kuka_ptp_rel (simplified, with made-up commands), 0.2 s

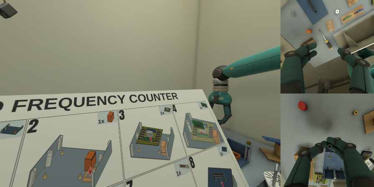R joints 76 76 -77 60 -79 78 -14, 514 -528 93, 1 0 -100, -97 -24 -1, 0, tips 0 -8 145, 12 7 146, -12 10 147. L joints 111 72 -75 104 -67 98 -62, 421 213 317, 0 1 -100, -50 -87 -1, 55, tips 0 37 145, 12 -36 147, -12 -36 147. Torso joints 481. Base. Camera 196 -27 279, 95 -29 -11, -29 -96 0

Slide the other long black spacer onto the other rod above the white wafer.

R: PTP_REL {A1 4.14, A2 1.62, A3 -0.71, A4 0.52, A5 0.63, A6 3.85, A7 0.10}
L: PTP_REL {A1 -0.14, A2 -0.09, A3 -0.08, A4 -0.08, A5 -0.04, A6 -0.07, A7 -0.06}
L: GRIP(55.7)
